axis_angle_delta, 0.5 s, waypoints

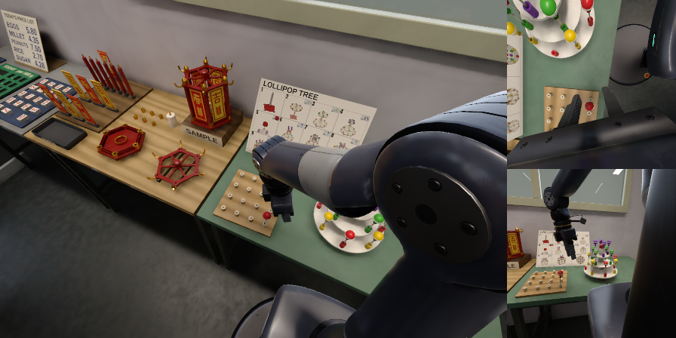R 314 231 186, 8 -21 -98, -92 -40 0, 41. Base. Camera 8 186 757, 55 26 -80, 42 -91 0

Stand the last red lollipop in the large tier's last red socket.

position: 0.6 6.1 -5.6; rotation: 0.42 0.12 -0.90 5.6
base: 0.0 0.0 0.0
